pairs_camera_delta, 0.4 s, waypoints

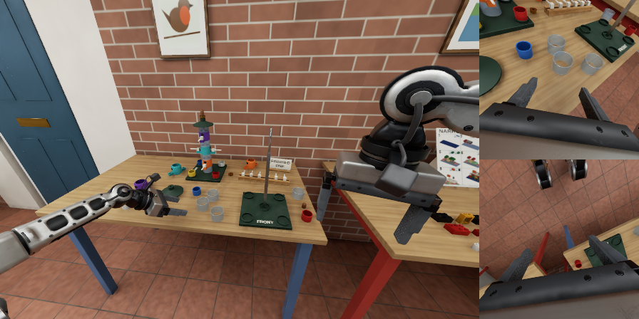R 209 112 282, 0 90 43, -92 -17 36, 110. L -239 185 635, 63 35 69, 60 35 -72, 82. Base. Camera 497, 0 -90 -43

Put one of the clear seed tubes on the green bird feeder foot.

R: position x=+0 y=+0 z=+0 | L: position x=+62 y=+1 z=+51
